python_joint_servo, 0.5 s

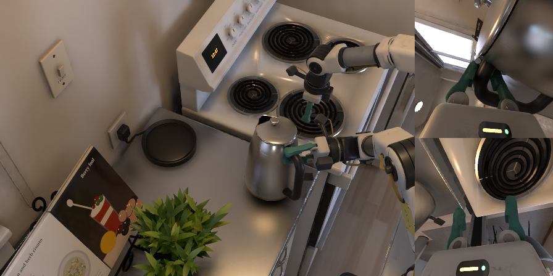R joints 7 26 -1 100 1 54 -8, 483 -238 124, 0 0 -100, 0 -100 0, 72. L joints -30 32 21 116 78 -97 -122, 460 12 221, 81 58 2, 4 -3 -100, 18. Torso joints 726. Camera 280 748 1290, 29 -52 -80, -89 -46 -2
right.servo_j([0.126, 0.454, -0.016, 1.739, 0.009, 0.949, -0.144])
right.gripper.move(0.072)
left.servo_j([-0.526, 0.560, 0.371, 2.030, 1.367, -1.690, -2.125])
left.gripper.move(0.018)
torso.move(0.726)

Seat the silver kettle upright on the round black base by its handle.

right.servo_j([0.126, 0.453, -0.016, 1.743, 0.009, 0.945, -0.145])
left.servo_j([-0.414, 0.583, 0.272, 1.869, 1.095, -1.434, -2.136])
left.gripper.move(0.000)
